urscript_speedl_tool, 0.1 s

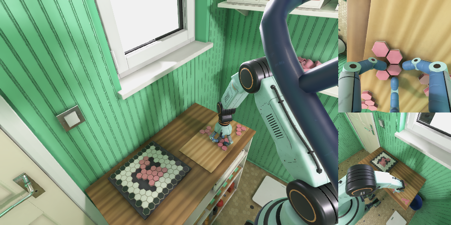R 228 859 703, 0 100 -1, -57 1 82, 38, tips 0 -27 132, 23 13 133, -23 14 132. Base. Camera 872, -6 65 75, 100 9 0

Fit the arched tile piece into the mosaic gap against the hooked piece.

speedl(in_tool([0.000, 0.000, 0.000, 0.00, 0.00, 0.00]), a=5)
rq_move(204)
set_thumb([0.000, 0.000, 0.000])
set_index([0.000, 0.000, 0.000])
set_middle([0.000, 0.000, 0.000])
set_base([0.000, 0.000, 0.00])
